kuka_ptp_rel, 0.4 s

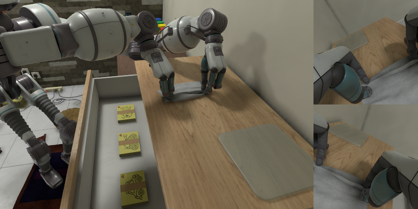R joints 141 1 -97 79 65 -97 118, 839 196 973, 17 9 -98, 76 -65 7, 1, tips 22 42 154, 24 73 155, 8 54 92. L joints 108 35 -33 64 76 -88 -23, 943 314 972, -5 -13 -99, -75 66 -5, 1, tips 21 -42 153, 24 -74 156, 9 -54 93. Torso joints 271. Camera 1126 -306 1377, -44 65 -62, 83 56 1

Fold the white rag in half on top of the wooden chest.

R: PTP_REL {A1 -0.10, A2 0.18, A3 0.00, A4 -0.39, A5 -0.19, A6 0.26, A7 -0.50}
R: GRIP(0.0)
R: SET_thumb({thumb_x 0.5, thumb_y 6.5, thumb_z -0.3})
R: SET_index({index_x 1.5, index_y -7.9, index_z -0.7})
L: PTP_REL {A1 0.12, A2 -0.21, A3 -0.06, A4 -0.25, A5 -0.10, A6 0.07, A7 -0.03}
L: GRIP(0.0)
L: SET_thumb({thumb_x 0.2, thumb_y -4.8, thumb_z 0.1})
L: SET_index({index_x 1.2, index_y 8.2, index_z -1.1})
